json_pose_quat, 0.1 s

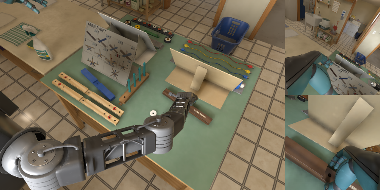R 694 -467 826, 0 0 -100, 97 -22 0, 47, tips 15 15 124, 24 78 126, 6 78 125, -10 40 66. L 550 317 1299, 34 -69 -64, -80 -57 19, 96, tips 15 12 123, 24 -105 124, 6 -106 125, -10 -40 66. Base. Camera 61 -511 1751, 50 28 -82, 48 -87 0
{"right": {"position": [0.694, -0.467, 0.826], "rotation": [0.001, 0.782, 0.624, 0.002], "gripper": 0.047, "thumb": [0.015, 0.015, 0.124], "index": [0.024, 0.078, 0.126], "middle": [0.006, 0.078, 0.125], "ring": [-0.010, 0.040, 0.066]}, "left": {"position": [0.550, 0.317, 1.299], "rotation": [0.268, 0.823, -0.377, 0.330], "gripper": 0.096, "thumb": [0.015, 0.012, 0.123], "index": [0.024, -0.105, 0.124], "middle": [0.006, -0.106, 0.125], "ring": [-0.010, -0.040, 0.066]}, "base": [0.000, 0.000, 0.000]}

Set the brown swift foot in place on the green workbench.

{"right": {"position": [0.694, -0.467, 0.816], "rotation": [0.003, 0.782, 0.623, 0.003], "gripper": 0.040, "thumb": [0.015, 0.020, 0.124], "index": [0.024, 0.073, 0.125], "middle": [0.006, 0.073, 0.125]}, "left": {"index": [0.023, -0.106, 0.124]}}
